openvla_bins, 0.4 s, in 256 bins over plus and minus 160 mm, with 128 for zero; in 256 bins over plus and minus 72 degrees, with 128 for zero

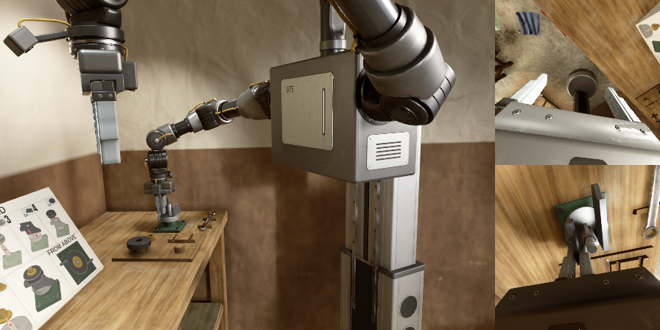R -347 183 1442, 4 99 16, 99 -2 -11, 9. L -188 -21 480, 4 99 16, -42 -13 90, 110. Base. Camera 489, -4 -99 -16

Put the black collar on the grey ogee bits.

128 120 126 128 128 128 47 128 128 128 128 128 128 255 128 128 128
